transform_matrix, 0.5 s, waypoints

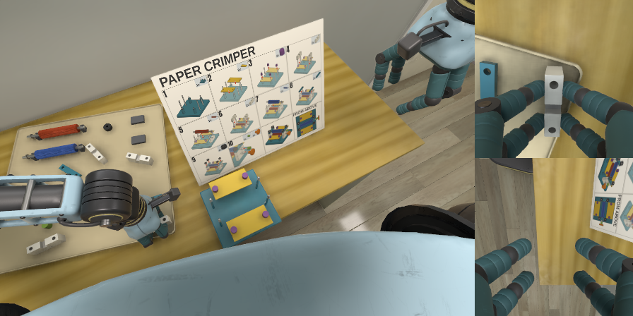R 323 -342 305, 0 0 -100, 97 24 0, 40, tips 19 -28 131, 19 28 131, -19 28 131, -19 -28 132. L 260 155 40, 0 0 -100, -96 -28 0, 10, tips 18 13 130, 19 -14 131, -19 -15 131, -19 12 131. Base. Head -13 63. Camera 114 -14 601, 44 -10 -89, -22 -98 0
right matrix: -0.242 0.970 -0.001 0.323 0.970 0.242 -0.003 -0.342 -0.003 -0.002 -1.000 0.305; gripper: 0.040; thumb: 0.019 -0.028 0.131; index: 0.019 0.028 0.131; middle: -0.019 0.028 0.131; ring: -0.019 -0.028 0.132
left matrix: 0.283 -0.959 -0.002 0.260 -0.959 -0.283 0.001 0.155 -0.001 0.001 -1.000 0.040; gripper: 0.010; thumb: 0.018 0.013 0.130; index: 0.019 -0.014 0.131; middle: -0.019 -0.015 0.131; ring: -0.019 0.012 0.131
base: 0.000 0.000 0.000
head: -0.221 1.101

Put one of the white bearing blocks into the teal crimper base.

right matrix: -0.242 0.970 -0.001 0.323 0.970 0.242 -0.003 -0.342 -0.002 -0.002 -1.000 0.305
left matrix: -0.344 -0.939 -0.002 0.260 -0.939 0.344 0.002 0.103 -0.001 0.002 -1.000 0.104; gripper: 0.000; thumb: 0.018 0.002 0.125; index: 0.019 0.005 0.122; middle: -0.019 0.005 0.122; ring: -0.019 -0.007 0.122
